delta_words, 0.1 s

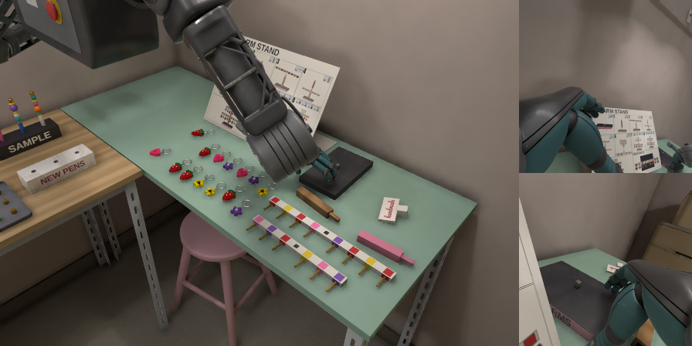R 152 688 897, 37 92 14, 84 -26 -48, 89, tips 15 -5 124, 21 99 125, 4 99 125, -12 100 122. L -360 413 1212, 71 52 -47, -69 38 -62, 96, tips 15 12 123, 21 -106 124, 4 -106 125, -13 -107 122. Base. Camera 724, 0 61 79, 100 0 0

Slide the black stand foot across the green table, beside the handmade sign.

R right 14 down 8 near 11 ccw 4t500500500m500499500r500499500 L right 0 B500500500
